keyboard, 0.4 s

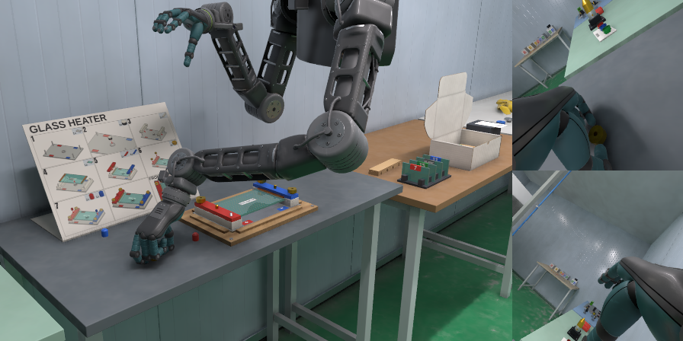R -189 97 1245, -32 70 -64, -30 -71 -63, 96, tips 15 -12 123, 21 106 124, 4 106 125, -13 107 122. L -228 546 1016, 0 100 0, 59 0 81, 20, tips 17 -23 107, 17 -71 108, 6 -44 74, -10 -40 66. Base. Camera 546, 0 31 95, 100 0 0

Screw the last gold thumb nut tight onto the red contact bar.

L> x7 thumb 0 -5 0 index 0 6 0
